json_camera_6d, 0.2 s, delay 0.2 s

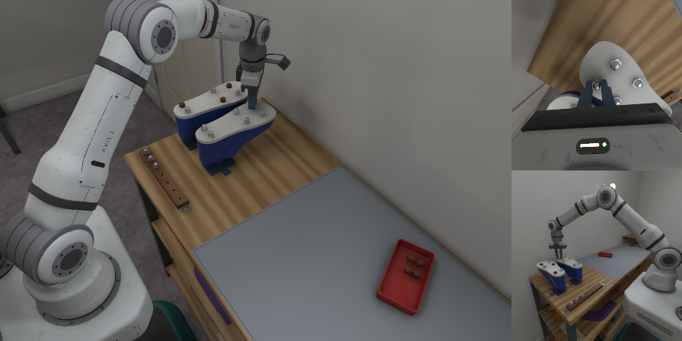R -9 -200 1087, -1 68 73, -17 72 -68, 16. Base. Camera 810, 2 -69 -73
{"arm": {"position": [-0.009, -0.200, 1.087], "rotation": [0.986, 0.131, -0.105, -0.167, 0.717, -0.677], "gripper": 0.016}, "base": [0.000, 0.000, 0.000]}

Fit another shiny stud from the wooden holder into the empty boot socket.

{"arm": {"position": [-0.009, -0.199, 1.088], "rotation": [0.479, 0.643, -0.598, -0.878, 0.339, -0.338], "gripper": 0.000}, "base": [0.000, 0.000, 0.000]}
